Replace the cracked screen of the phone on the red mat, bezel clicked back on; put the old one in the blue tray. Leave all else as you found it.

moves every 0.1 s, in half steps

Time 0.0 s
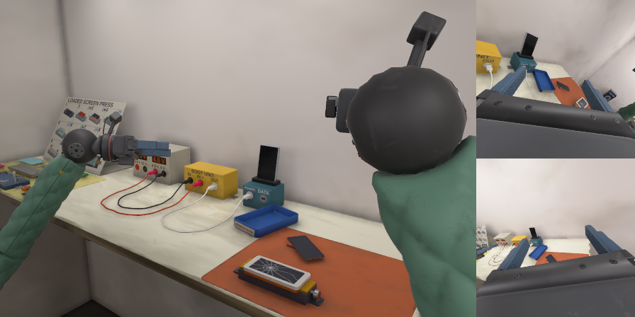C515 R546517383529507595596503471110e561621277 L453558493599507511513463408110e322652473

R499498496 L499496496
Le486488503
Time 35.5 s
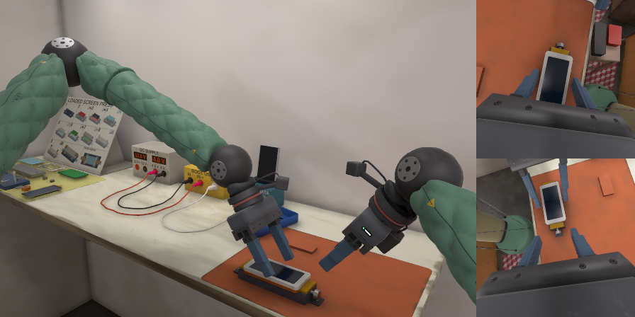C515 R538585404451579536559500581058e570592269 L518599419545583467441500420065e390502492

hold
L498504499
L496510499
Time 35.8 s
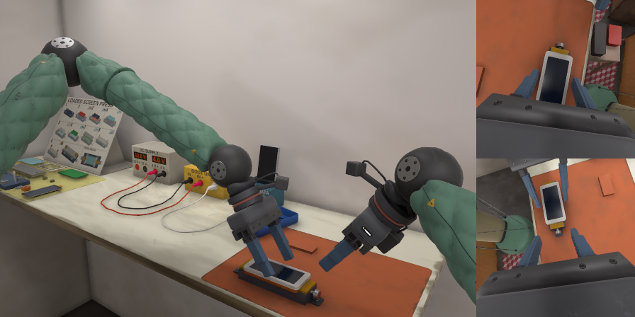C515 R538585404451579536559500581058e570592269 L517599419545583467441500420065e390502492

L498508499
L498502499
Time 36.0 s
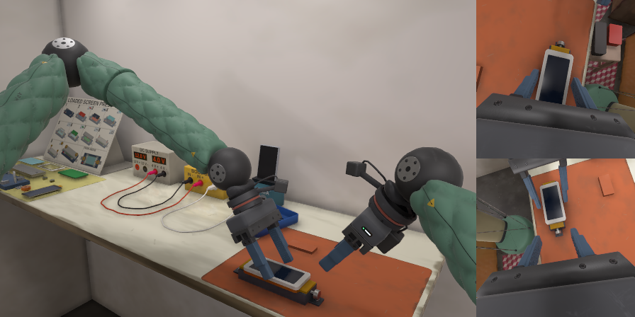C515 R538586404451579536559500581058e570592269 L517600419545583467440500420065e391502492

hold
hold
L500498498500500500484
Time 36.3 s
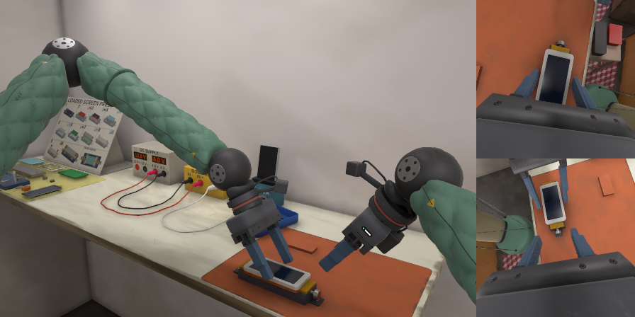C515 R538585404451579536559500581058e569592269 L517600419545583467441500420065e391502492

hold
hold
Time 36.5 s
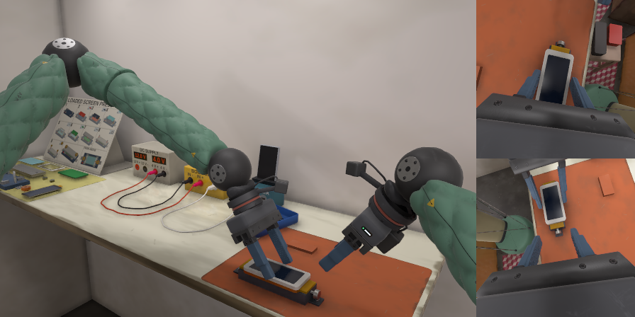C515 R538585404451579536559500581058e569592269 L517600419545583467440500420058e391503492

hold
hold
L498496499
L498494499
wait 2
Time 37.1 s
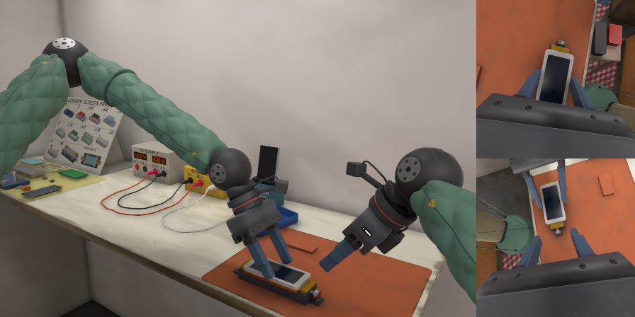C515 R538586404451579536559500581058e570592269 L517600419545583467441500420058e391503492

L498494499500500500521
L498496499
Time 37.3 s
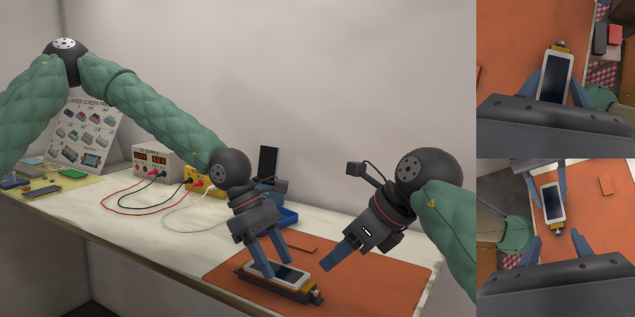C515 R538586404451579536559500581058e570592269 L517600419545583467440500420066e391502492

hold
hold
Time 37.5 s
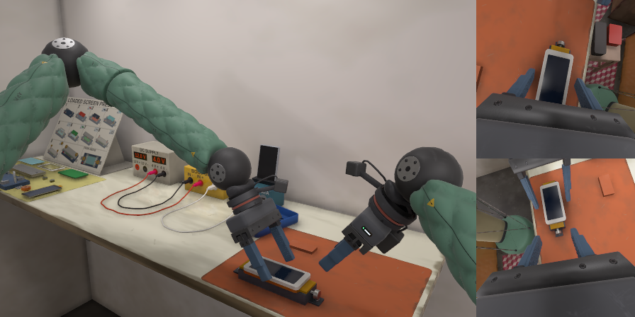C515 R538585404451579536559500581058e570592269 L517600419545583467441500420079e391502492

hold
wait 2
L500480498
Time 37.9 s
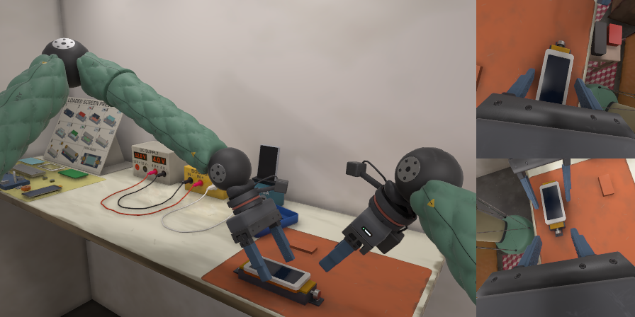C515 R538586404451579536559500581058e570592269 L517600419545583467441500420079e391503492

L496462499
L480442511
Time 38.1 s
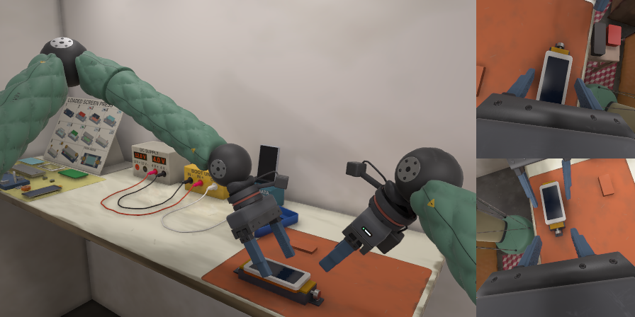C515 R538586404451579536559500581058e570592269 L517597419545583467441500420079e389502492

L462432523e440516516
L450432533e427524520
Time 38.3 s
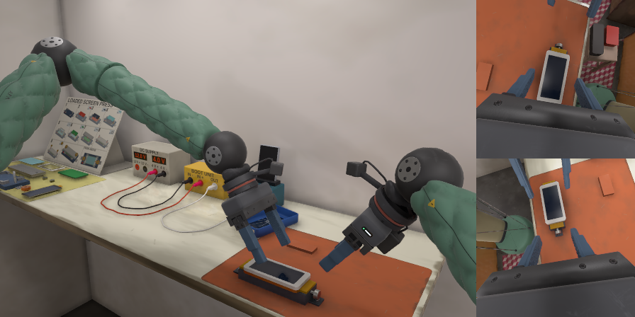C515 R538586404451579536559500581058e570592269 L514590422545583467441500420079e382502493

L450440533e430526519
L461452526e448520513
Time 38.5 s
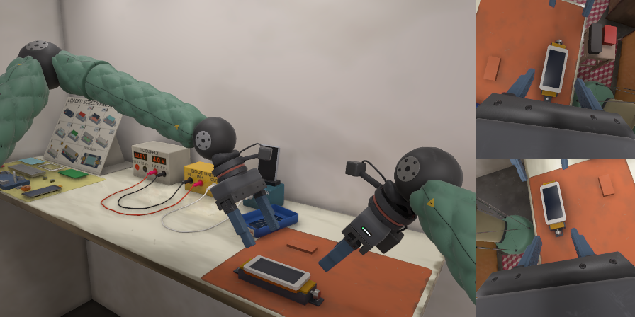C515 R538585404451579536559500581058e569592269 L508584425545583467441500420079e373505495

L473468517e469516509
R501498498 L487484507
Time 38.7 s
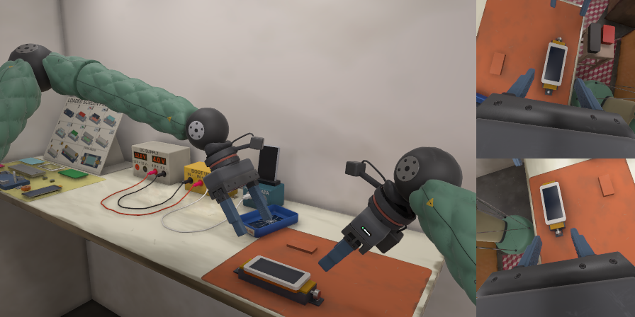C515 R538585404451579536559500581058e569592269 L505581427545583467440500420079e368506495

hold
hold
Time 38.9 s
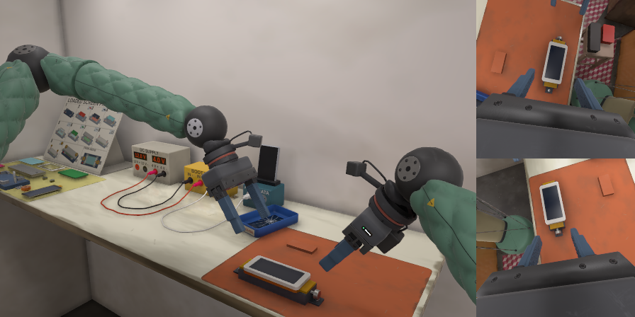C515 R538586404451579536559500581058e569592269 L505580428545583467440500420079e367506496

hold
hold
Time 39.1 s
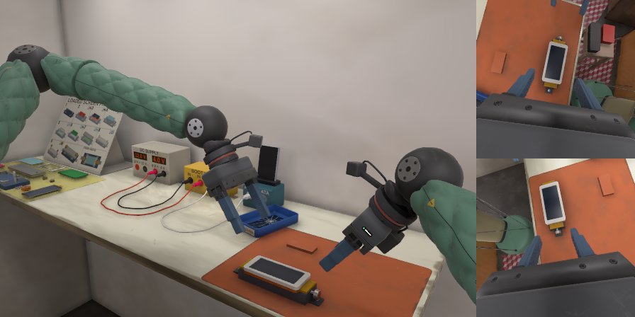C515 R538586404451579536559500581058e569592269 L505580428545583467440500420079e367506496

hold
hold
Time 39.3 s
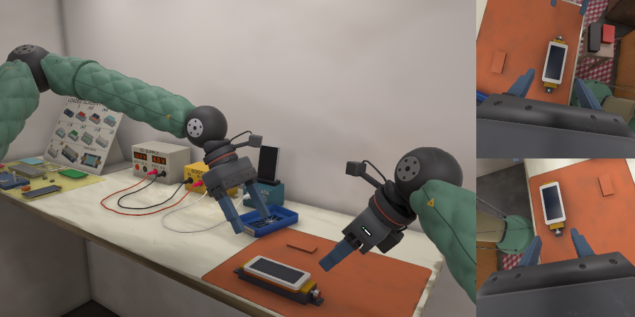C515 R538585404451579536559500581058e569592269 L505580428545583467441500420079e367506496

hold
hold
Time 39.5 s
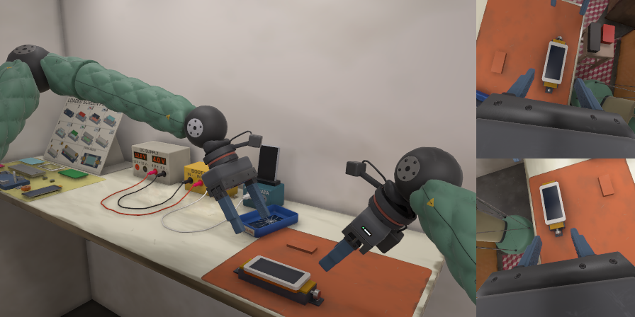C515 R538585404451579536559500581058e569592269 L505580428545583467441500420079e367506496

done
